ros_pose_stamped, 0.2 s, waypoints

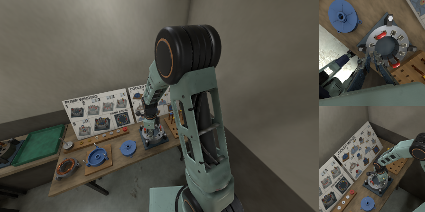R 406 161 78, -2 1 -100, 98 -19 -2, 13. Base. Camera 3 131 696, 74 -4 -67, -5 -100 0
pose: {position: {x: 0.4058, y: 0.1614, z: 0.0782}, orientation: {x: -0.770, y: -0.638, z: 0.003, w: 0.009}}
gripper: {position: 0.0134}
base: {forward: 0.0000, left: 0.0000, turn_left: 0.000}

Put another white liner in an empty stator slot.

pose: {position: {x: 0.4058, y: 0.1614, z: 0.0732}, orientation: {x: -0.770, y: -0.638, z: 0.003, w: 0.009}}
gripper: {position: 0.0066}
base: {forward: -0.0001, left: -0.0001, turn_left: 0.000}
